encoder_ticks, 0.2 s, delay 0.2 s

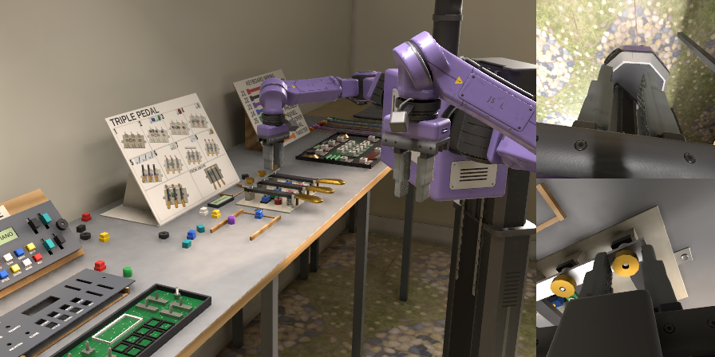R joints 113 103 65 125 48 111 -141, 358 -433 69, 0 0 -100, -79 -62 0, 33. L joints 100 103 113 123 2 -164 -44, 308 441 265, 0 0 -100, 61 -79 0, 27. Torso joints 687. Base. Camera 736 1379 597, -19 -94 -30, -98 20 0
3334,3223,2789,3468,2597,3310,439,33,3182,3216,3335,3446,2069,181,1552,27,687,0,0,2048

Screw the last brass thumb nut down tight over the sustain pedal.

3341,3222,2782,3465,2596,3312,492,10,3182,3217,3336,3447,2070,180,1552,27,687,0,0,2048
